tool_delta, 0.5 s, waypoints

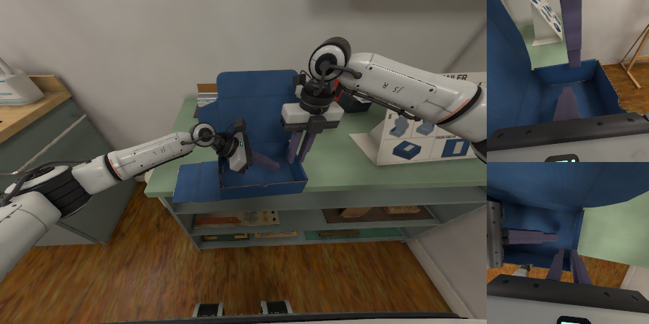R 158 348 342, 0 100 0, 99 0 10, 20. L 105 408 362, 82 57 8, 10 0 -100, 0. Base. Head -2 47. Camera 453, 0 73 68, 100 0 0

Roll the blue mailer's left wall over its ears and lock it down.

R499496497504501481504 L476505378500441500534 B500500500 E500500
